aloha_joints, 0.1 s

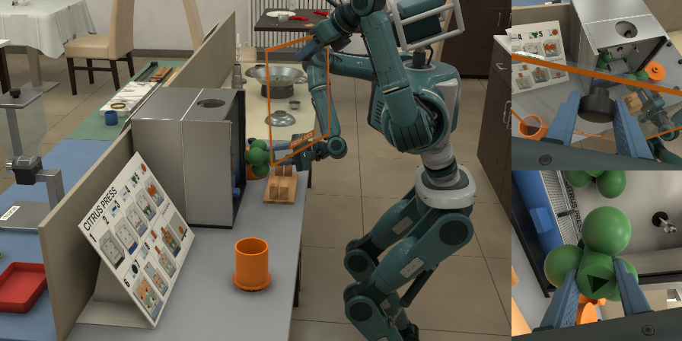R joints 107 -17 -132 109 -149 100 54, 462 60 912, 98 1 -18, 18 0 98, 37. L joints 150 75 -82 91 -65 105 3, 343 388 1325, 65 -36 -67, -48 -88 -1, 35. Torso joints 329. Base. Camera 257 1854 1685, 13 -90 -41, -99 -14 -1
[2.623, 1.313, -1.438, 1.591, -1.126, 1.838, 0.061, 0.32, 1.863, -0.294, -2.302, 1.904, -2.600, 1.740, 0.939, 0.34, 0.329, 0.000, 0.000, 0.000]

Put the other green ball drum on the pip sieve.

[2.625, 1.314, -1.436, 1.592, -1.126, 1.836, 0.062, 0.00, 1.823, -0.342, -2.395, 1.858, -2.682, 1.819, 1.003, 0.00, 0.329, 0.000, 0.000, 0.000]
